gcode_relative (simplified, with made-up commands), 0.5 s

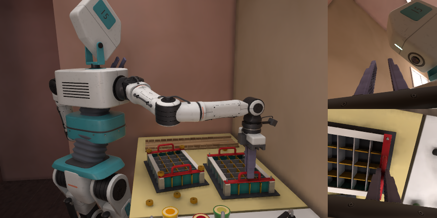R 62 -736 905, 0 0 -100, -84 -55 0, 8. L 233 -26 1330, -14 -65 74, -92 36 14, 30. Base. Camera -838 -883 1347, 85 48 -21, 48 -87 -3

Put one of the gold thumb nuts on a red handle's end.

T1 G91 G1 X0.0 Y0.0 Z4.7 A0.0 B0.0 C0.0 S28.4
